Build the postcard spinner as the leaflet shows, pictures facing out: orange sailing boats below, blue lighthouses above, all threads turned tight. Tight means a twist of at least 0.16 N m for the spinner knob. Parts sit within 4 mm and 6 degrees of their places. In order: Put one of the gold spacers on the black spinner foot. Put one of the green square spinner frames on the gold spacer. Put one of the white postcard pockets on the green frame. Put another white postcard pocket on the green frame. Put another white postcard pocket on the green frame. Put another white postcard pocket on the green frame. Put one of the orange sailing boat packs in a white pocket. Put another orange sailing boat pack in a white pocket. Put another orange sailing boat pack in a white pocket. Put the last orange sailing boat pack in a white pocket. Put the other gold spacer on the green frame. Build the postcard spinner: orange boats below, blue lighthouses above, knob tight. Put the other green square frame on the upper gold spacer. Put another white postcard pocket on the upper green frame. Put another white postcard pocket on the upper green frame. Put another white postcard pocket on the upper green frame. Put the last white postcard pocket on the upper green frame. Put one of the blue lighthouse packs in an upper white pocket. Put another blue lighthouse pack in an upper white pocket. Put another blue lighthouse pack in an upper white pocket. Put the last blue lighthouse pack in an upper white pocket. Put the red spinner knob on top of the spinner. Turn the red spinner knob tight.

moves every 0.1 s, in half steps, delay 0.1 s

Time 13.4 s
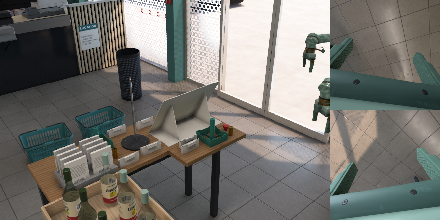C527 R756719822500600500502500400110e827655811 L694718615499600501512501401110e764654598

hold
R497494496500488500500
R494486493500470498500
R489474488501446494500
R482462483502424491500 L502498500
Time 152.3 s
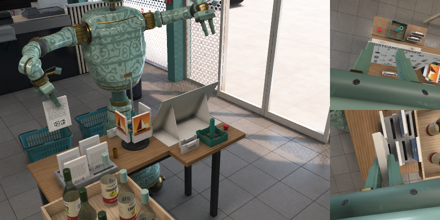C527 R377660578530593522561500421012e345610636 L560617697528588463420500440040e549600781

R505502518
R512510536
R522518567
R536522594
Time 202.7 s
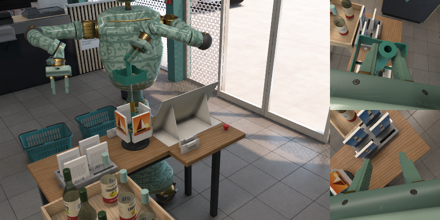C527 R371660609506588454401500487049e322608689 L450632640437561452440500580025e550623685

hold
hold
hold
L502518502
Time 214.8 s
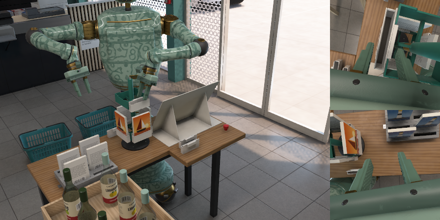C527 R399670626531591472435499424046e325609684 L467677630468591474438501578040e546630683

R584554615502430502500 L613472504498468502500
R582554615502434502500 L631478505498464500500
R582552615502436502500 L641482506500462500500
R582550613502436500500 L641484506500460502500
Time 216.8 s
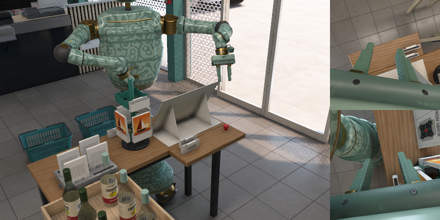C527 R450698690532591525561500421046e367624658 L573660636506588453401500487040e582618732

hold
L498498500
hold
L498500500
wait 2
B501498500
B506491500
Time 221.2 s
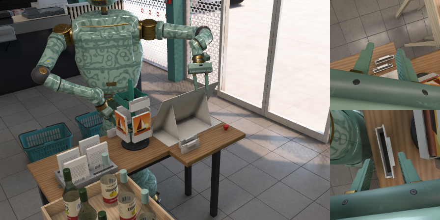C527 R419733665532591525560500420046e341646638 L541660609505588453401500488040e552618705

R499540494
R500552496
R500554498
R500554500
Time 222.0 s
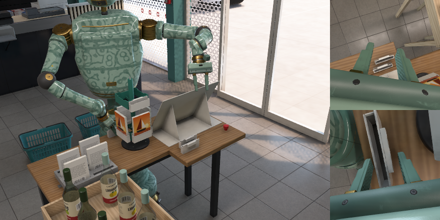C527 R419750664532591525560500420046e345656643 L541660609505588453401500488040e552618705

R500500500500500500493
hold
R500498502500500500493
hold
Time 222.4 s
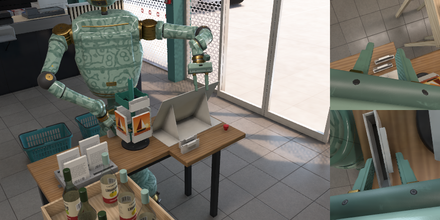C527 R419750664532591525560500420032e345656643 L541660609505588453401500488040e552618705

R500500500500500500493
hold
R500500500500500500495
hold
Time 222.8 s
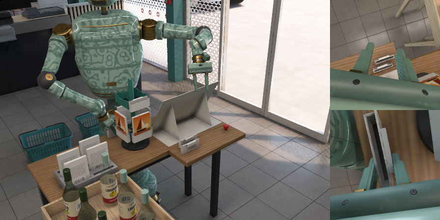C527 R419750664532591525560500420026e345656643 L541660609505588453401500488040e552618705

hold
hold
R498476502
R499448508e488468483
R500416524e484454477
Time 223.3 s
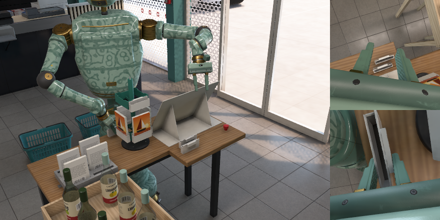C527 R419746664532591525560500420026e344655643 L541660609505588453401500488040e552619705

R500392538e482446476
R505370534
R512362517500498500500
R518358500
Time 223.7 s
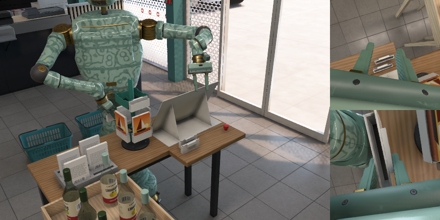C527 R420723670532591524560500420026e341644637 L541660609505588453401500488040e552618705

R523356488
R528360479
R533362473
R539366466
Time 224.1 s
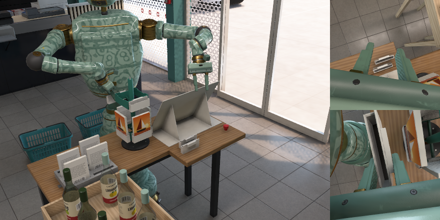C527 R425693667532592524561499421026e341626632 L541660609505588453401500488040e552618705

R544380461
R542414462
R537452468
R526496477500500500500
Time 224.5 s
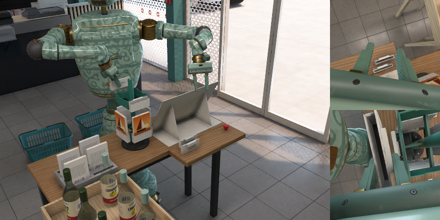C527 R434672659532591525561500421026e346611631 L541660609505588453401500488040e552618705

R513526487
R505526493
hold
R500500500
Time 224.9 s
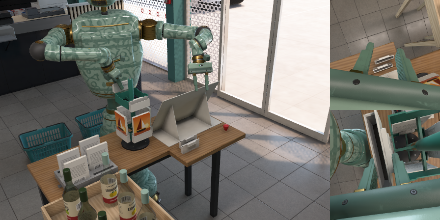C527 R436675656532592525561500421026e349613630 L541660609505588453401500488040e552618705

hold
R500500500
R503504494
R507510489502500500500
R509518489
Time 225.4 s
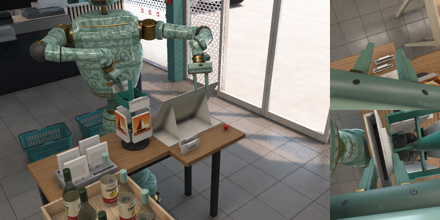C527 R437676655532592525561500421026e349613630 L541660609505588453401500488040e552618705

R507524491
R502530498
R500530500
R498528500
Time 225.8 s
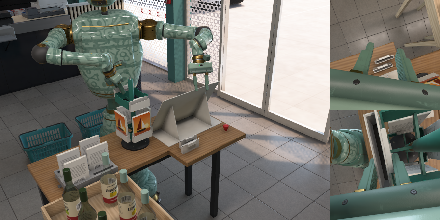C527 R438681654532591525561501421026e351616630 L541660609505588453401500488040e552618705

R500524500
R500522500
R498520502
R498512502
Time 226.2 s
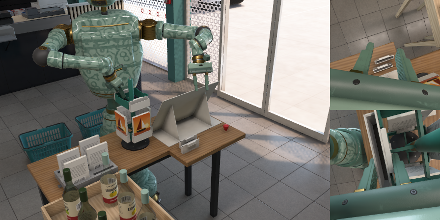C527 R438687654532591525561501421026e351620630 L541660609505588453401500488040e552618705

hold
hold
hold
R500498500 L508510521502490500500
R498498498500500500514 L517526547502476500497
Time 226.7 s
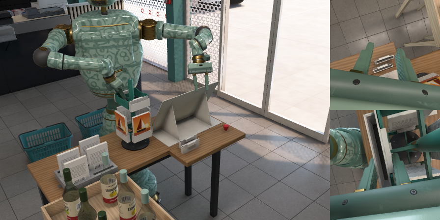C527 R438688654532591525561501421026e351621630 L541660609505588453401500488040e552618705

L529546575504460502500
R500494502 L538562597508446503500
R500476502 L538578605511436505500
R498456500 L536592605513428507500
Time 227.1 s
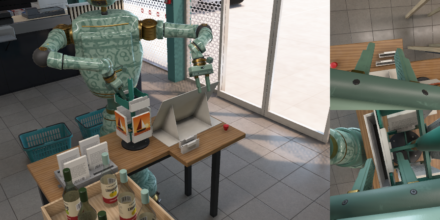C527 R438687654532591525561501421040e351620630 L547669623516590459408499462037e553618715

R496444498500502500500 L529606590515422511500
R491442493500508500500 L521618570515416515500
R467450471502526500500 L501624532514414517500
R439462448502546500500 L482624498510412517500
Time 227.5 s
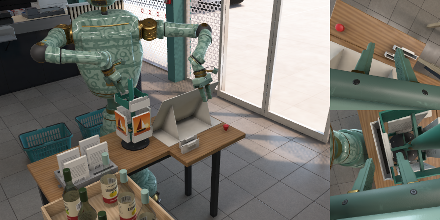C527 R437677653533591524559500419040e349614630 L553692641526595480442499418037e553619719

R412472426502562498500 L454610462505408514500e470572396
R397480416502574496500 L432590440501408508500e457570388
R389482410500578496500e376488552 L416564424500412498500e440568381
R387482409500580498500 L410546418501418492500
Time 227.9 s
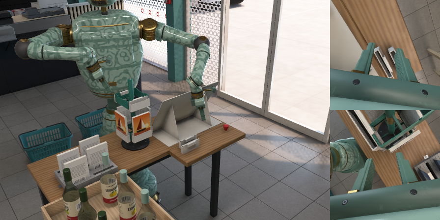C527 R420670639542591509520501402040e326611636 L545716635521598501505500400037e548634700

R389482408500580498500 L414542422501428490500
R387484409500580498500 L429548437503442492500
R384482407498580500500 L456552462501466494500
R383482409498580500500 L483548486500488498500
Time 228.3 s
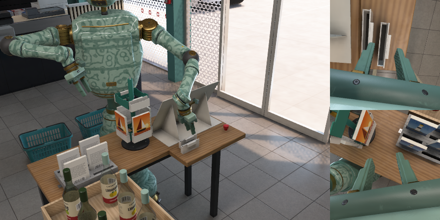C527 R396667620542590484462501407040e305610649 L528726620522596516555501417037e530646677

R383482409498582500500 L498530498498498500500
R383482409496580500500e471492533 L500510500
R383482411496578500500e480490524
R387484417496574500500e489490513
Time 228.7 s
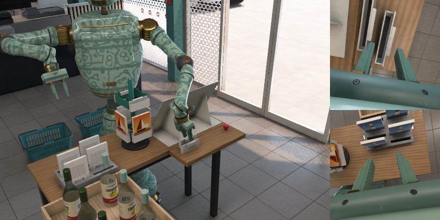C527 R371663601526589463417501444040e296609658 L526733618522596517560500420037e524650673

R409488435498560502500e496496504
R437490454498544502500e502498498
R470494477498524502500
R491498493
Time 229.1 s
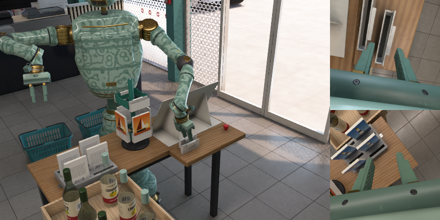C527 R352660587508588454401501485040e294608660 L526733618522596516560500420037e524650673

hold
hold
hold
L500508500500498500500
L500520500
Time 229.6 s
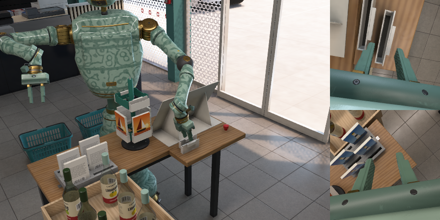C527 R351660586505588453401500488040e294608659 L526733618522596516560500420037e524650673

L500530500e483508490
L502534500498500498500
L500538498
L500542502
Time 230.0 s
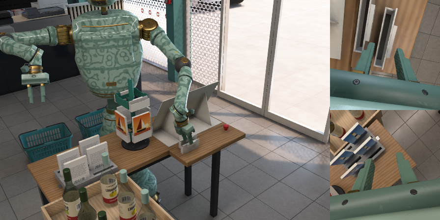C527 R351660586505588453401500488040e294608659 L526739617522596516561500420037e521652672

L498542500500500500500
L500538500
L500524502
hold
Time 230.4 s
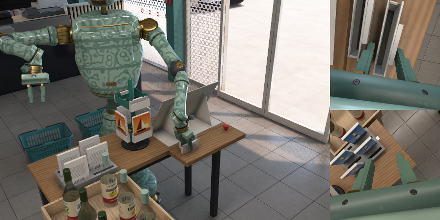C527 R351660586505588453401500488040e294608659 L526748617522596517561500421037e514657670

hold
L500498500500500500493
hold
L500498500500500500493
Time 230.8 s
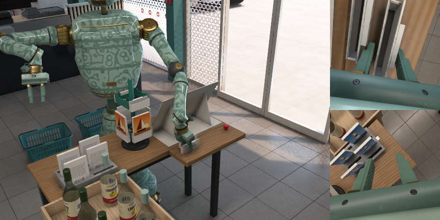C527 R351660586505588453401500488040e294608659 L526749618522596516561499421030e513658670

hold
hold
hold
L498480498500502500495
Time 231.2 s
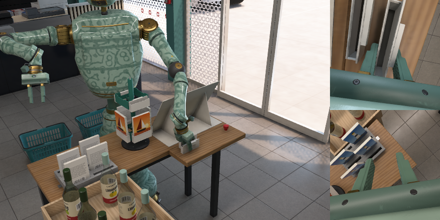C527 R351660586505588453401500488040e294608659 L526749618522596516561499421026e513657670

L495460494500508500500
L484444481500532500500
L469436469500556500500
L456430456500576500500
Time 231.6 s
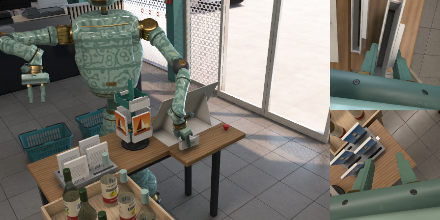C527 R351660586505588453401500488040e294608659 L523740615525596512547499412026e518654671

R498500500 L449426449502590500500
L444428445502594502500
L445428447500594502500
L445428451500594500500
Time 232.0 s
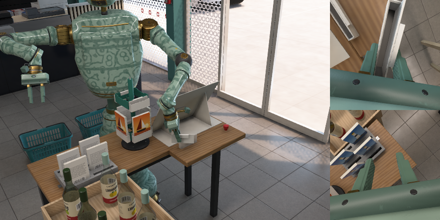C527 R351660586505588453401500488040e294608659 L512725604527596495484500401026e522645668

L443430455500594500500
L444430459500594500500
L444430461500594500500
L445432467500596502500
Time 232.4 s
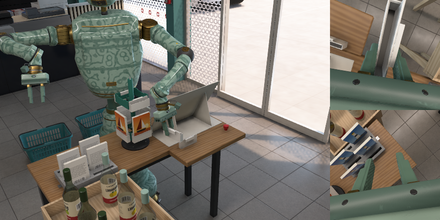C527 R351660586505588453401500488040e294608659 L500710595519596478425500434026e524636666

L443432475500596502500
L444432483500596500500
L447434489500594500500
L447436497500594500500
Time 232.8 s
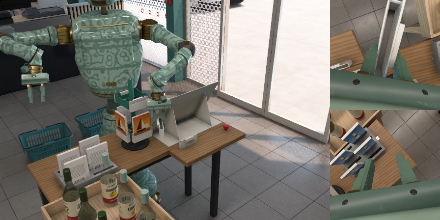C527 R351660586505588453401500488040e294608659 L488696590501596472400500499026e526628665

L448438507500594502500
L446440519500596502500
L442446528500596500500
L437452536500596500500
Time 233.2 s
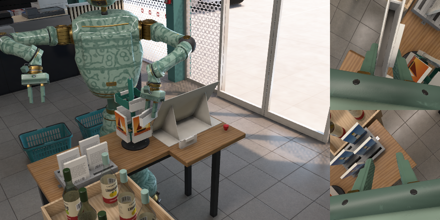C527 R351660586505588453401500488040e294608659 L477683592482596478422500563026e526621664

L434456545502596500500
L431460551502596502500
L427464559502596502500
L426468566500594502500
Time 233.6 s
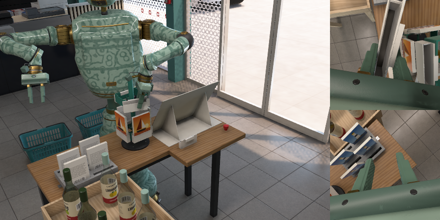C527 R351660586505588453401500488040e294608659 L463674601472596494481500598026e524615661

L424470570500596500500
L423476576502596500500
L427484575502592500500
L438500566500580502500
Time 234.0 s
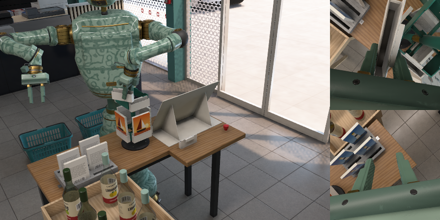C527 R351660586505588453401500488040e294608659 L447669616475596514549500587026e516610656

L453516553500564502500
L477532534502538500500
L494538519500516500500
L501526506
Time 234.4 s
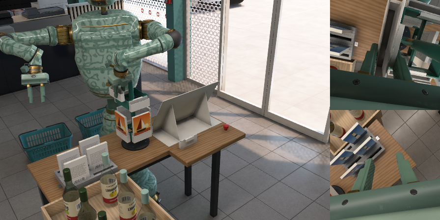C527 R351660586505588453401500488040e294608659 L439673626482596523578500562026e508609652

L502510502500500500500
hold
hold
L505502506
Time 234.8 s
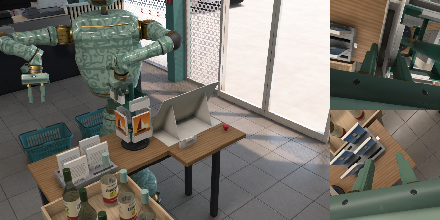C527 R351660586505588453401500488040e294608659 L439675626482596523579500561026e508611652

L509508511498498500500
L511518511
L507524509
L502528504
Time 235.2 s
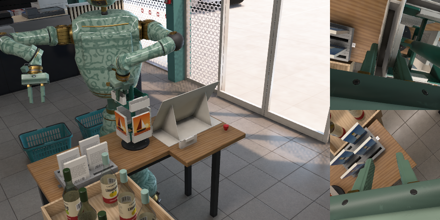C527 R351660586505588453401500488040e294608659 L440678628482596522578501562026e510613653

L500528502
L500526502
L500522500
L500520500
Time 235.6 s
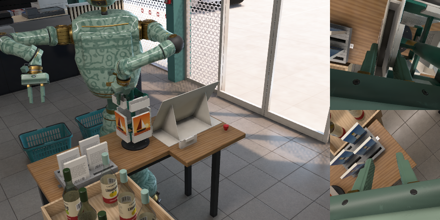C527 R351660586505588453401500488040e294608659 L440684628482596522578501562026e511616653

L500520502
L500512502
hold
hold
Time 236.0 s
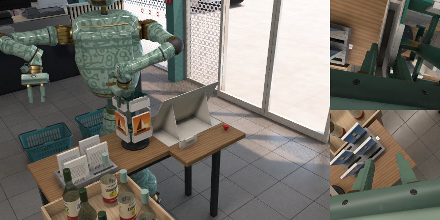C527 R351660586505588453401500488040e294608659 L440687628482596522578501562026e510618653

L500500500500500500514
hold
hold
hold
L500486502
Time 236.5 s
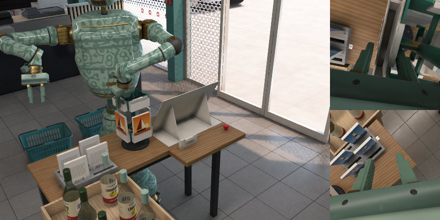C527 R351660586505588453401500488040e294608659 L440688628482596522578500562040e510618653

L500466502
L502450500
L502442498500498500500
L512446483502490500500
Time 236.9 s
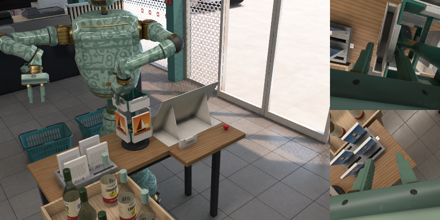C527 R351660586505588453401500488040e294608659 L441682628482596522578501562040e511615653

L532458459502476500500
L556476436502460498504
L573492425504450498500
L588516433504446500500
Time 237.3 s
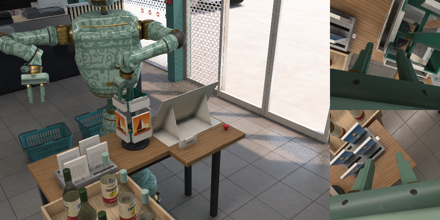C527 R351660586505588453401500488040e294608659 L447673620479596520567500574044e514610655

L602544452502446500500
L610566475502448500500
L610578493502454498500
L605584508502458498500
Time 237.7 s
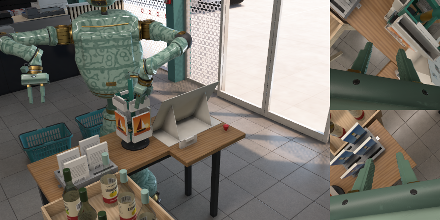C527 R351660586505588453401500488040e294608659 L467680609472595513534497594044e523616661

L600586516502462498500
L601586522502464500500
L603586526502462500500
L604582534502458498500
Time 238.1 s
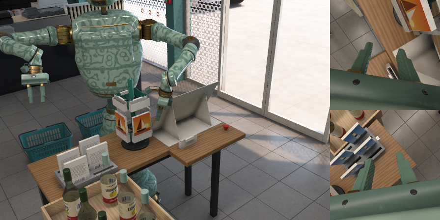C527 R351660586506588453401500488040e294608659 L489699612470595506505495600044e533625671

L602574540502454498500
L604566552502450498500
L603554566502446498500
L594550573502448498500
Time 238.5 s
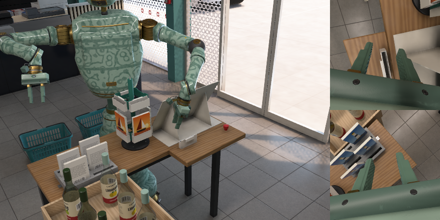C527 R351660586506588453401500488040e294608659 L511715620470595498472493596044e542631685

L579554569504452498500
L555558551504466500500
L527556526502482500500
L509542509
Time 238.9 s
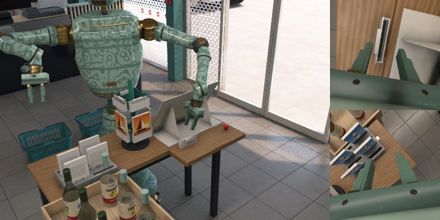C527 R351660586505588453401500488040e294608659 L528726634473596491442491581044e547633698

L500520502
hold
hold
L500518500
